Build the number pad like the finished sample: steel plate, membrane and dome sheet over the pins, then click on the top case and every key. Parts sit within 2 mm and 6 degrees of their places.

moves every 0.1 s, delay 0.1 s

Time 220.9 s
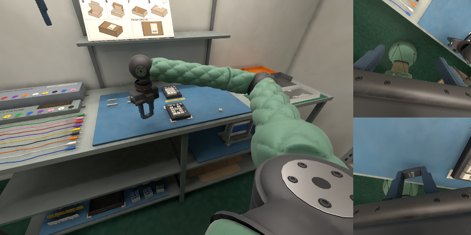C537 R467603381499600500575501567036e593570389 L412513340500600500577500563110e346487235

R551499520501461500500
R552500520500460500500e548490474
R551500520500461500500e545489473
R547501518500464499500e539490475
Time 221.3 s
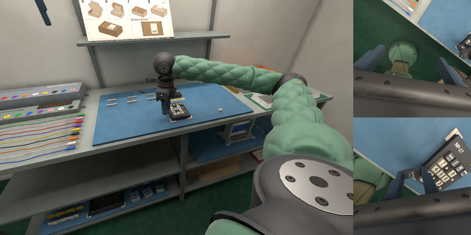C537 R490603391500600500521500598036e614566379 L411513340500600500577500563110e346487235

R541502516501468499500
R532501513501475500500
R521501508500483500500
R511500503500491500500
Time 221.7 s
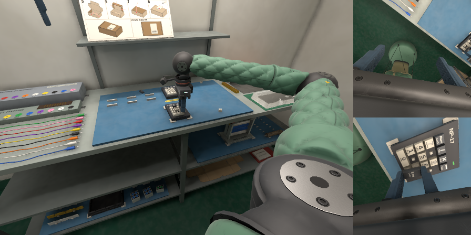C537 R507605398500600500477500597036e629563369 L411513340500600500577500563110e345487235

hold
R500498499
hold
R500498499
R500501498
